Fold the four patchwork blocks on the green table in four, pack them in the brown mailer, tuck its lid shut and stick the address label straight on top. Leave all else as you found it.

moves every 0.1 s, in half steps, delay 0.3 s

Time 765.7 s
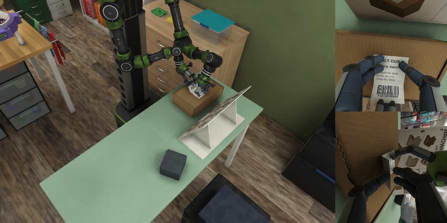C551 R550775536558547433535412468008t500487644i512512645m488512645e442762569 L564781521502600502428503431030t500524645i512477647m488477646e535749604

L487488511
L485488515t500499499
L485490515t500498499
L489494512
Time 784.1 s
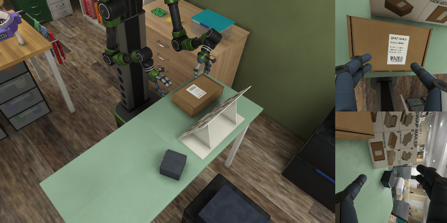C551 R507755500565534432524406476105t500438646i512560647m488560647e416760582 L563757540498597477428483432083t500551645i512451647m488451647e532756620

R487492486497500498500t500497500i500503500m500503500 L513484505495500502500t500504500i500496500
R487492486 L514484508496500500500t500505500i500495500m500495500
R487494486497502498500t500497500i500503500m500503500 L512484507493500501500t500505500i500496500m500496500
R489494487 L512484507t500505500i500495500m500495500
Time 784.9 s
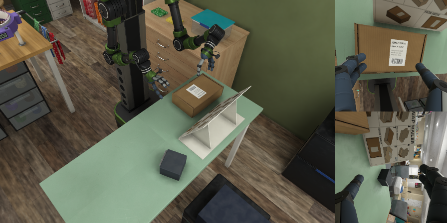C551 R503753496566531431521405478118t500432646i512567647m488567647e417760584 L567752541498595470429478433105t500562646i512440647m488440647e535755620

R487494486t500497500i500503500m500503500 L513486505494500499500t500504500i500495500m500495500
R487494486497500498500 L513488505493498501500t500504500i500495500
R487494486t500498500i500502500m500502500 L512488507m500496500
R488494489497500498500 L510490506495498502500t500503500i500497500m500497500
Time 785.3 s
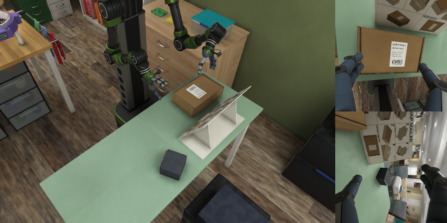C551 R502752493566529431520404479125t500428645i512570647m488570647e418760585 L569750542499594467430476433117t500568646i512434647m488434647e536755621

R488494489t500499500i500502500m500502500 L510490506496500500500t500503500i500497500m500497500
R489494491t500499500i500501500 L509492505496500500500m500498500
R490494492 L507494504496500500500
hold
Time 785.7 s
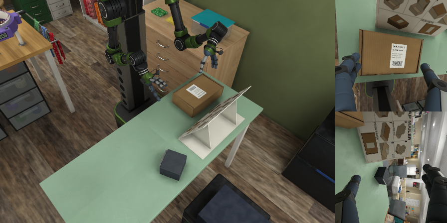C551 R500751491566527430519404481126t500426645i512573647m488573646e419760586 L572748543499593464430473433126t500572645i512428647m488428647e537755621

R497498498
hold
hold
hold
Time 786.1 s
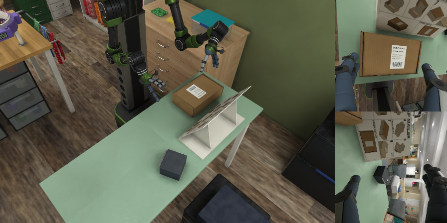C551 R498750489566527430519404481126t500425645i512574646m488574646e420760586 L573747543499592462430472434126t500575645i512426647m488426647e537755622

hold
hold
R496498503
hold
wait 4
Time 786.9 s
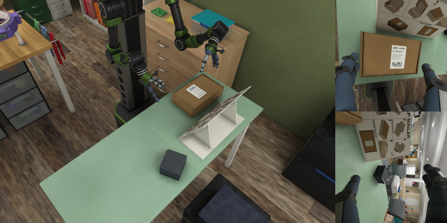C551 R498750489566527430519404481126t500425645i512574646m488574646e420760586 L573747543499592462430472434126t500575645i512426647m488426647e537755622

hold
hold
hold
hold
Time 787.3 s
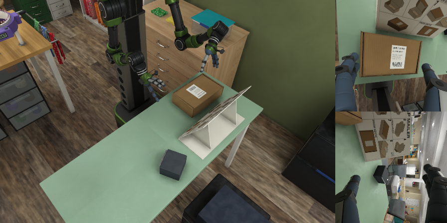C551 R498750489566527430519404481126t500425645i512574646m488574646e420760586 L573747543499592462430472434126t500575645i512426647m488426647e537755622

hold
hold
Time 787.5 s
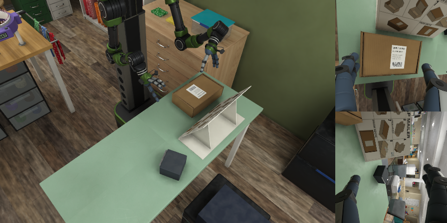C551 R498750489566527430519404481126t500425645i512574646m488574646e420760586 L573747543499592462430472434126t500575645i512426647m488426647e537755622

hold
hold
hold
hold
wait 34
done
